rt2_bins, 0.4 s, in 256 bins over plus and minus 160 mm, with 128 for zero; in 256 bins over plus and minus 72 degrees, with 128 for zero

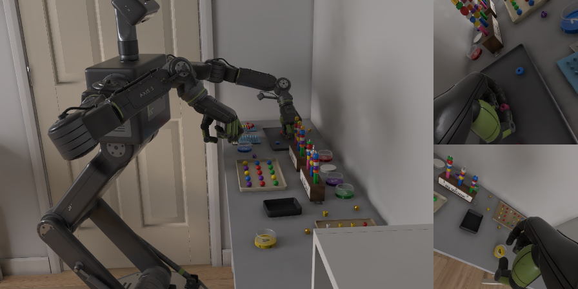R 390 -285 239, 0 1 -100, 99 16 0, 13, tips 17 27 106, 18 67 107, 7 44 74, -10 40 66, -21 39 60. L 481 462 3, 1 1 -100, -44 90 0, 3, tips 17 -33 106, 18 -60 107, 6 -43 73, -10 -40 65, -21 -40 59. Base. Camera 673 -1431 660, -24 91 -34, 97 24 -4

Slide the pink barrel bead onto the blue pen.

0 128 128 128 128 128 128 220 128 128 128 128 128 128 128 128 128 128 128 128 128 128 128 128 128 128 128 128 128 251 128 127 128 128 129 127 128 128 127 128 127 127 128 128 127 128 128 128
